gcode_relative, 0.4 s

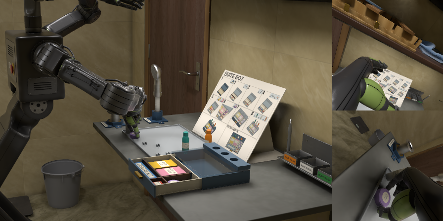R 377 -146 25, 31 3 -95, -1 100 3, 24, tips 15 19 125, 15 73 126, 7 44 74, -10 40 66, -21 39 59. L 369 -123 549, 29 -87 -39, -95 -31 -2, 96, tips 15 12 123, 21 -106 124, 4 -106 125, -13 -107 122, -28 -104 102. Camera -328 -1829 598, 44 86 -25, 89 -45 2

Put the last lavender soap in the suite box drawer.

T1 G91 G1 X-2.0 Y-16.1 Z19.6 A0.0 B0.0 C0.0 S7.6
T1 M100 (thumb) 0.9 12.8 -2.0
T1 M100 (index) 2.1 -10.9 -2.0
T1 M100 (middle) 0.0 -0.1 -2.3
T1 M100 (ring) 0.1 0.0 -3.3
T1 M100 (little) 1.4 -0.1 -3.0
